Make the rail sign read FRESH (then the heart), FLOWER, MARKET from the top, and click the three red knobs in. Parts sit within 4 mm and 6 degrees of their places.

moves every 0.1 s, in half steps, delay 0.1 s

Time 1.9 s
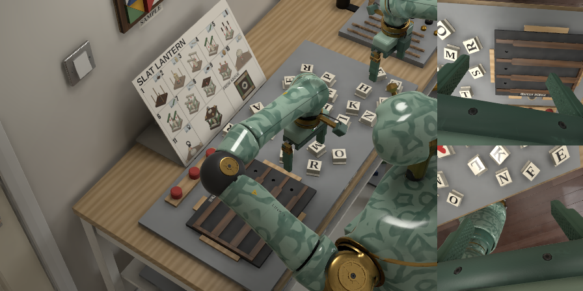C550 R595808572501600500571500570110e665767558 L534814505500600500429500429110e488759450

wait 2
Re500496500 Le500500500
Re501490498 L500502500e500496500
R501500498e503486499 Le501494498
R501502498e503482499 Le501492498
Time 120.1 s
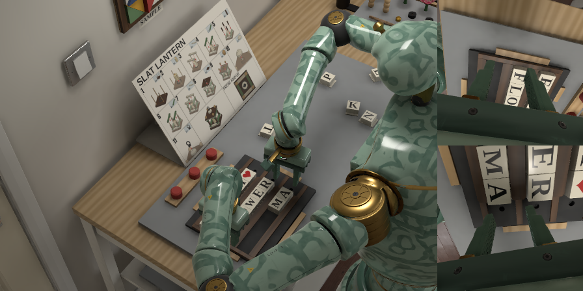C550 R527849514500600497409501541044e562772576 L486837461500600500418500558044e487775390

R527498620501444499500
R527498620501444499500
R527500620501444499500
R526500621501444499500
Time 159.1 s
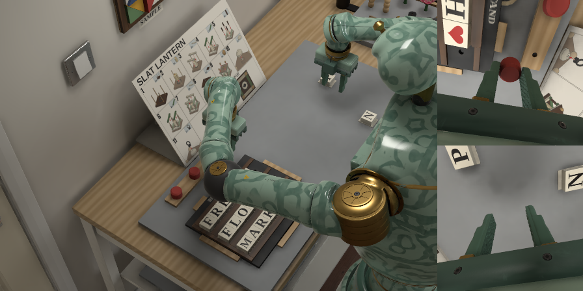C550 R564840587500600500582500442044e634800597 L487844537499600501418499558030e488785465

L586500466
L572502471
L552512479
L530522488
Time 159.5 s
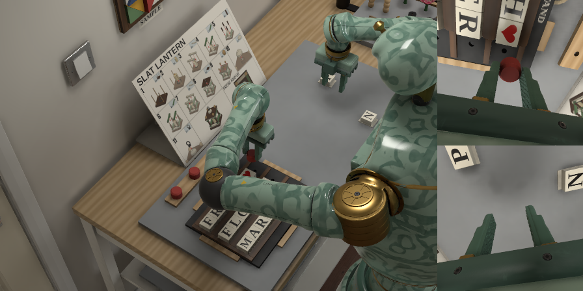C550 R564840587500600500582500442044e634800597 L504844530500600501419499558030e485785460

L514526495
L506526497
L501518499
hold
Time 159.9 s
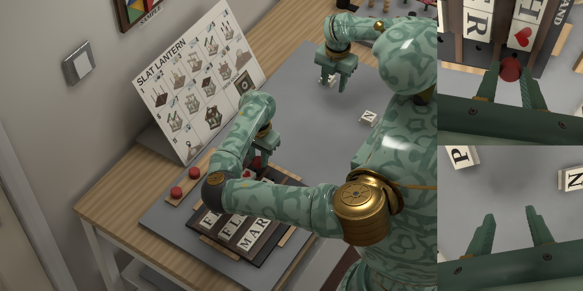C550 R564840587500600500582500443044e634800597 L507850529500600500418500558030e486788460

L500502500
hold
hold
hold
L497502497
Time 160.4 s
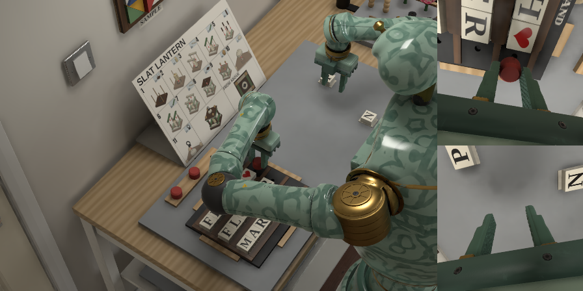C550 R564840587500600500582500442044e634800597 L507850529500600500418500558030e486789460

L492504494
L489506494499498501500
L492506494
L496504496
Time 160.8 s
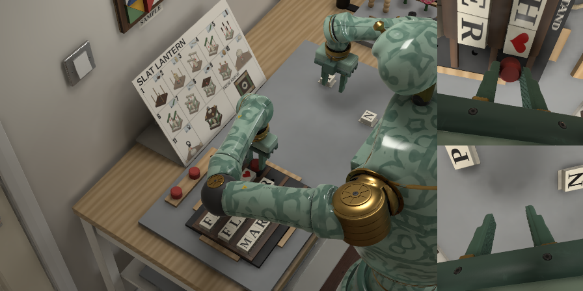C550 R564840587500600500582500442044e634800597 L505852528500600500418500557030e486789459

L497504497
L500506500
L500510500
L500510500
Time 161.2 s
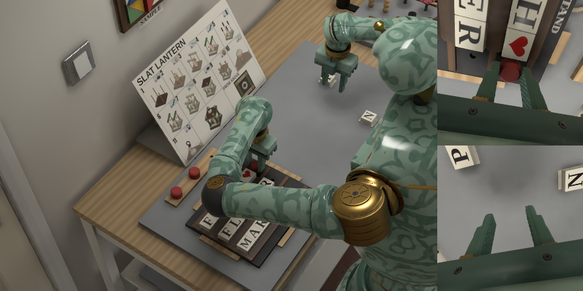C550 R564840587500600500582500442044e634800597 L505853528500600500418500557030e486790459

L500508500
L500510500
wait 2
L501500499
L501490499
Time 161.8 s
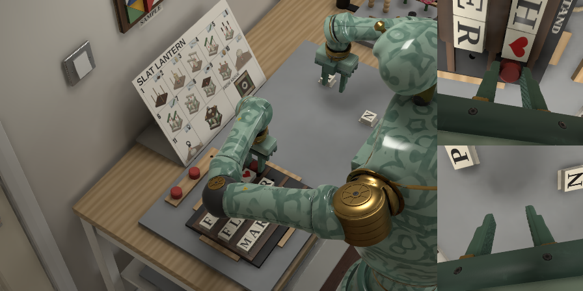C550 R564840587500600500582500443044e634800597 L505853528500600500418500557030e486790459

L500488500
hold
hold
hold
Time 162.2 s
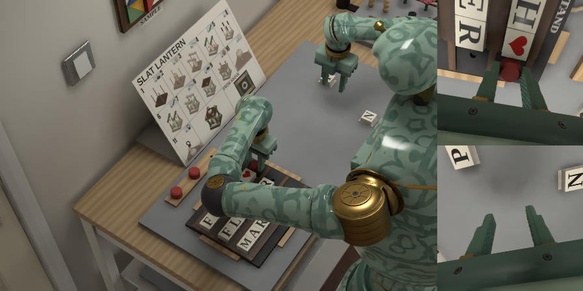C550 R564840587500600500582500442044e634800597 L505852528500600500418500557030e486790459

L501500499
L501502499
L501506499
L501510499
L500510500
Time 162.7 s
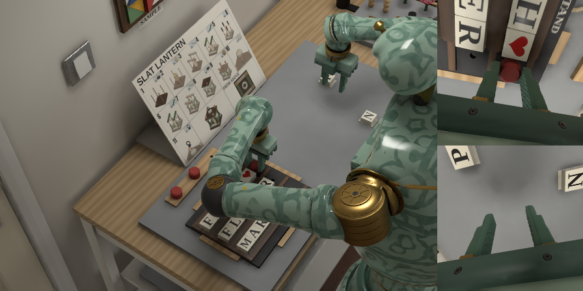C550 R564840587500600500582500442044e634800597 L505853528500600500418500557030e486790459

L500510500
hold
hold
L501500499
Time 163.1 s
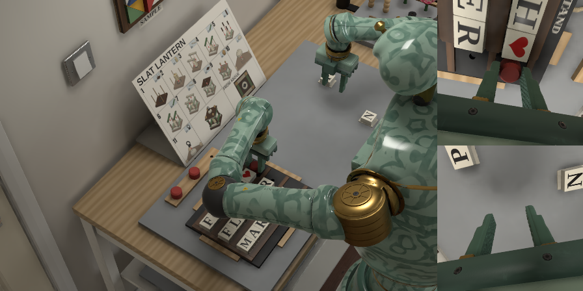C550 R564840587500600500582500443044e634800597 L505853528500600500418500557030e486790459

L501486499
L501484499
hold
L500498500
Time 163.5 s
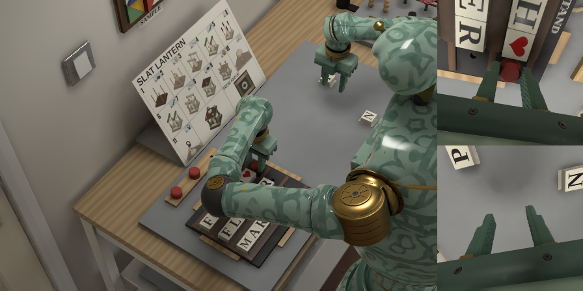C550 R564840587500600500582500443044e634800597 L505852527500600500418500557030e486790459

hold
hold
hold
hold
L500502500
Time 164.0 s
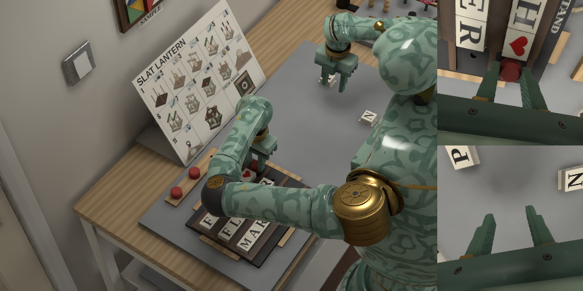C550 R564840587500600500582500442044e634800597 L505852528500600500418500557030e486790459

L501506499
L501508499
L499510499
L500510500
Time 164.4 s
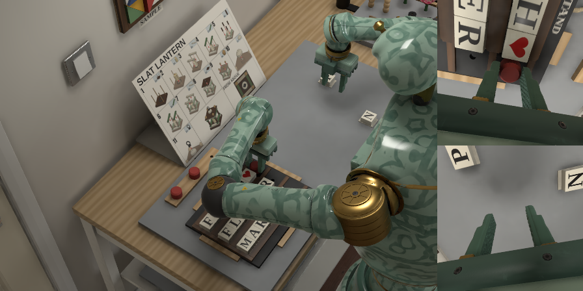C550 R564840587500600500582500442044e634800597 L505853528500600500418500557030e486790459

hold
L501500499
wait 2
L501506499
L501512499
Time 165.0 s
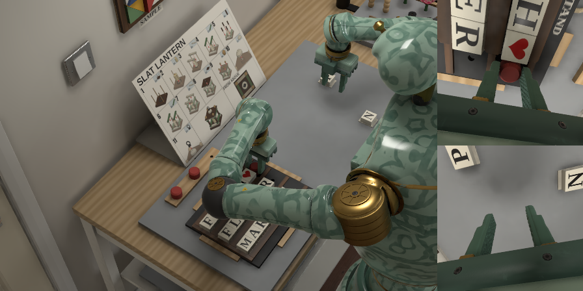C550 R564840587500600500582500443044e634800597 L504855527500600500418500557030e487791459

L501516499
L501520499
hold
hold
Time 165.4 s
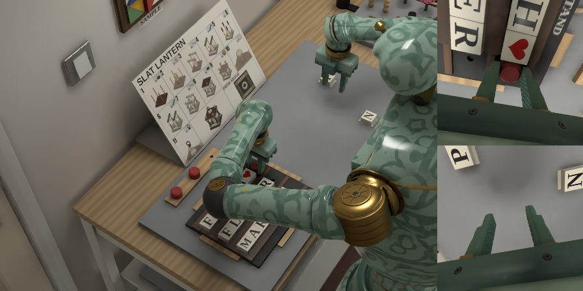C550 R564840587500600500582500443044e634800597 L504855528499600500418499557030e487792459

hold
L501508499
L501502499
L501498499
L501494499
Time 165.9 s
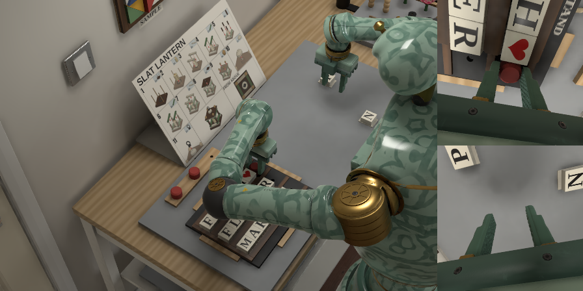C550 R564840587500600500582500442044e634800597 L504856528500600500418500557030e487792459

hold
hold
hold
L501496499499500501512
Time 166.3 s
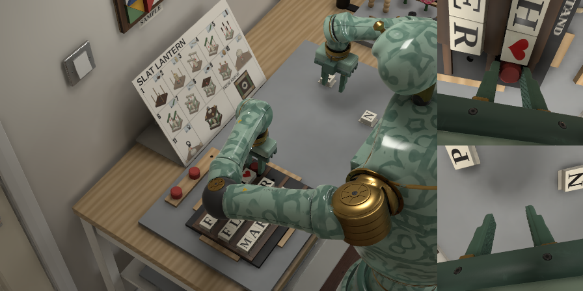C550 R564840587500600500582500442044e634800597 L505855528500600500418500557030e487791459

hold
hold
hold
L499498499
L500486500
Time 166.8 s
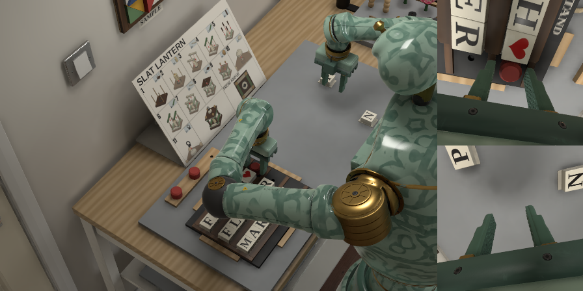C550 R564840587500600500582500442044e634800597 L505855527499600499418500557042e487791459

L496472498
L473470498
L446478495
L415488495
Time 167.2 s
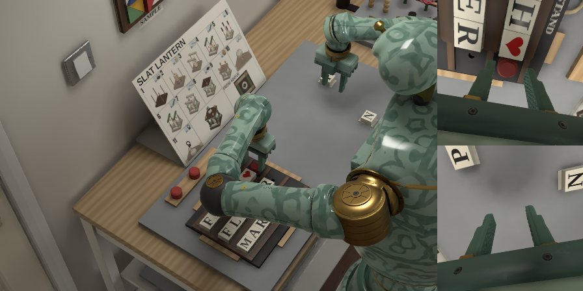C550 R564840587500600500582500442044e634800597 L501850527499600499418500557042e485787457

L395496494
L387500494501502499500
L388500492
L403500493
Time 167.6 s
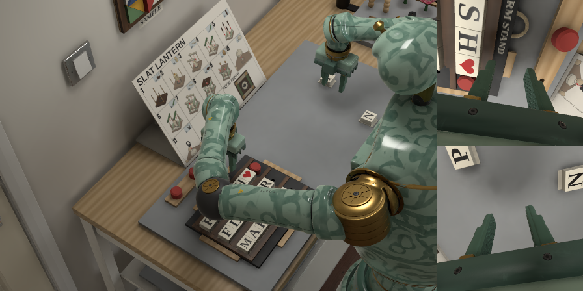C550 R564840587500600500582500443044e634800597 L478849526500600500418501558042e483787455

L424500495
L452498496
L475498499
hold
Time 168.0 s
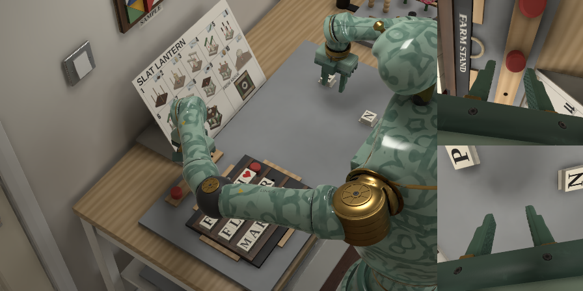C550 R564840587500600500582500443044e634800597 L464849525501600500419501558042e484786456

hold
hold
hold
L499516499
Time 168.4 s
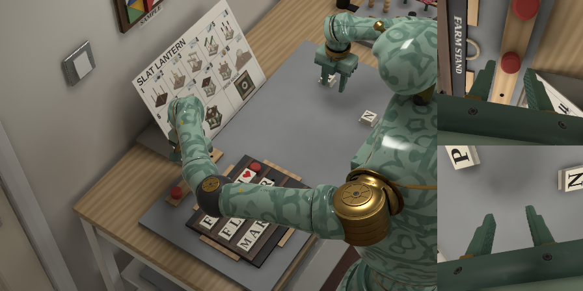C550 R564840587500600500582500442044e634800597 L463849525500600500419500558042e484786456

L499530499
L500528500
L501518499
hold
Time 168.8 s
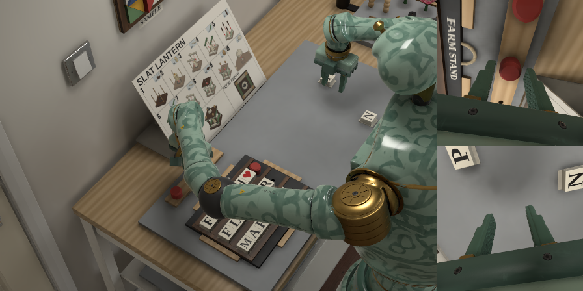C550 R564840587500600500582500442044e634800597 L463854525500600500419500558042e485789457

hold
hold
L500500500500500500460
L500500500500500500460
L501500499500500500460
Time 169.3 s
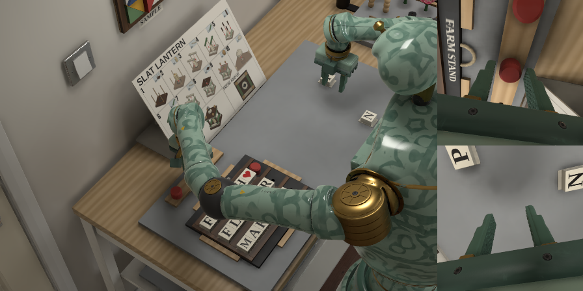C550 R564840587500600500582500442044e634800597 L463855525500600500419500558040e485789457

L501498499
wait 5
L501498499
hold
hold
L501478499
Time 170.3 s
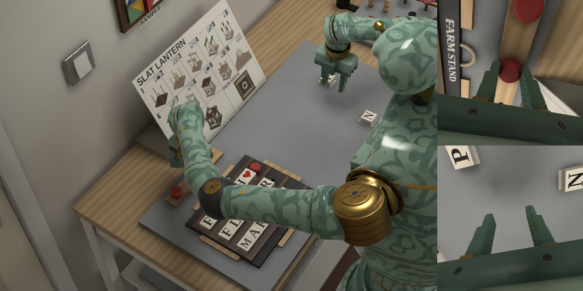C550 R564840587500600500582500442044e634800597 L463855525500600500419500558030e485789457

L504458499
L520454498
L537464495
L565472494
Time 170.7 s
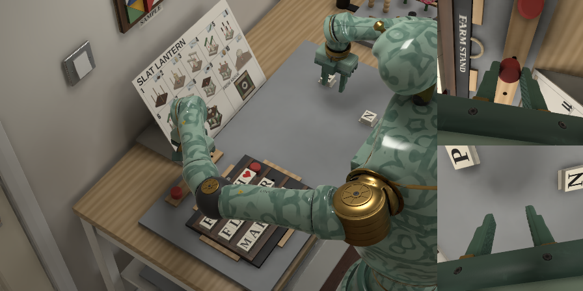C550 R564840587500600500582500442044e634800597 L467846524499600500419499558030e483786454

L592480493
L611490489
L621496488
L622500487499498499500
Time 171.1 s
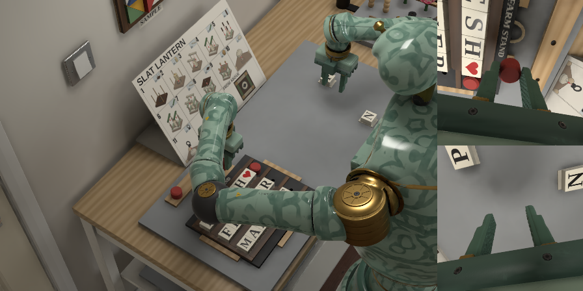C550 R564840587500600500582500442044e634800597 L489844523499600500419499558030e482785451

L621500488
L609500488
L592502490
L565516494
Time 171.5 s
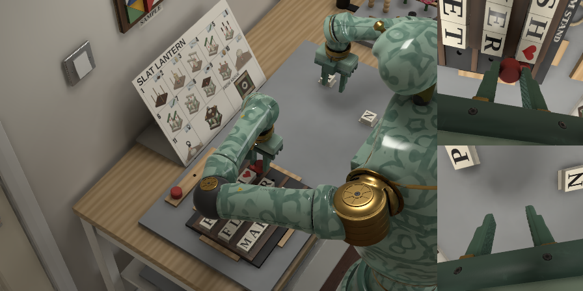C550 R564840587500600500582500442044e634800597 L512844520499600500418499557030e483784455

L538530497
L518532499
L506528500
L501518499
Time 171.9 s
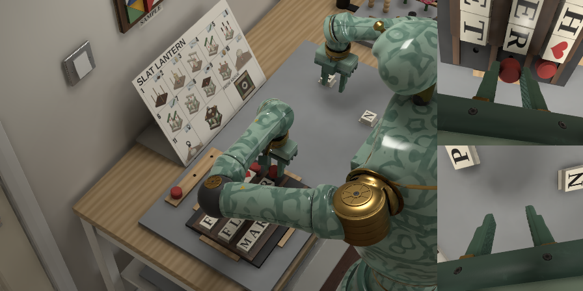C550 R564840587500600500582500443044e634800597 L517850520500600499418500557030e484787457

L501506499
L500502500
L500500500
hold
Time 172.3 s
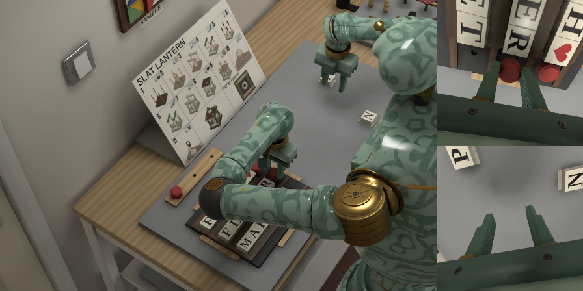C550 R564840587500600500582500443044e634800597 L517852520500600500418500557030e485789457

hold
L497502494
L495506491
L496510493
L500512497
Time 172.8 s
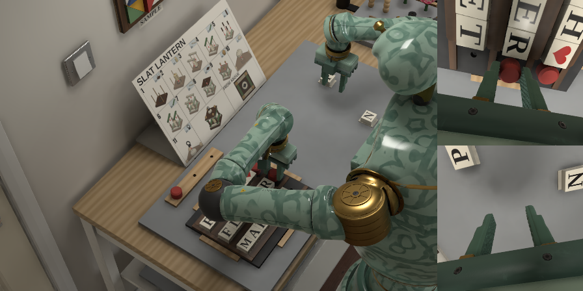C550 R564840587500600500582500442044e634800597 L517852519500600500418500557030e485790455

L500510500
L501510499
hold
hold
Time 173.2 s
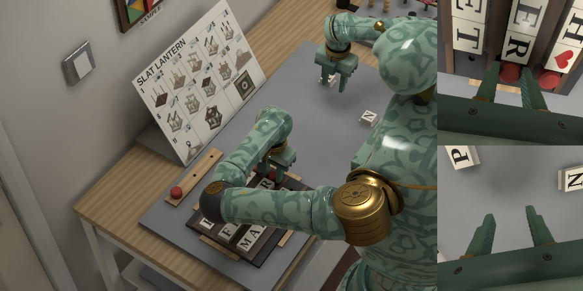C550 R564840587500600500582500442044e634800597 L516855519499600500418500557030e485791455

L501500499
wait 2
L501506499
L501512499
L501516499
L501520499
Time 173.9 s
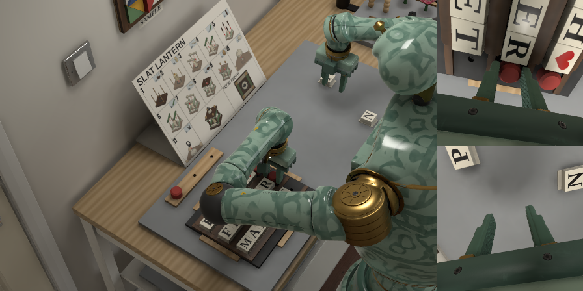C550 R564840587500600500582500443044e634800597 L516855519499600500418499557030e485792455

hold
hold
hold
L501506499
L501502499
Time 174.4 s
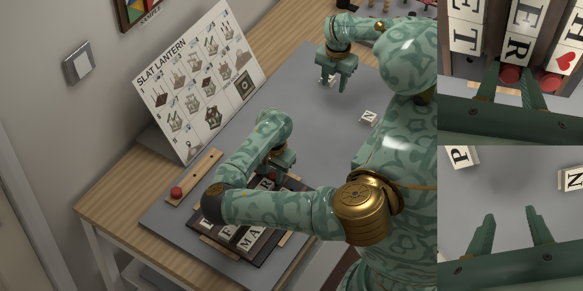C550 R564840587500600500582500442044e634800597 L516856519499600500418499557030e485792455

L501498499
L501494499
hold
hold
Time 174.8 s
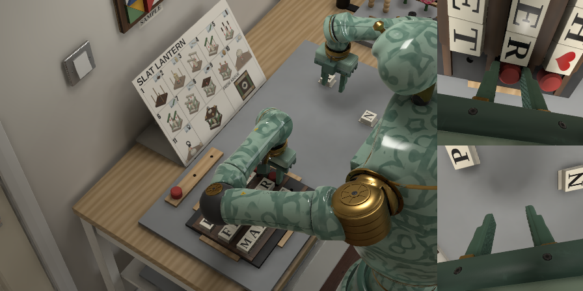C550 R564840587500600500582500442044e634800597 L516856519499600500418500557030e485792455

hold
L501496499497500500512
hold
L501498499500500500500
L500500500
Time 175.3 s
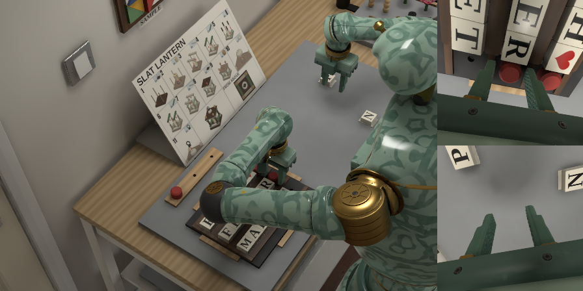C550 R564840587500600500582500442044e634800597 L517855519499600499418500557042e485791455

L500492500
L500478500
L486470497
L462472492
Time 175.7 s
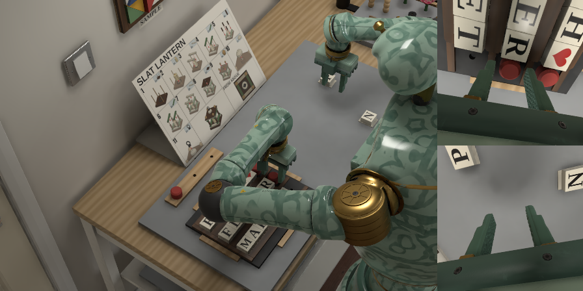C550 R564840587500600500582500442044e634800597 L516852519499600500418500557042e485790455

L431480488
L407490486
L392498484
L389500484
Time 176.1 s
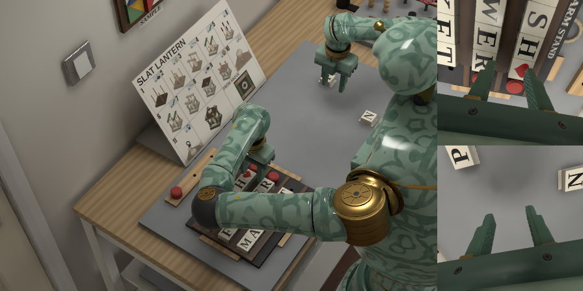C550 R564840587500600500582500443044e634800597 L500849516500600499418500558042e481786449

L390500482
L389500481
L387500482
L389500484
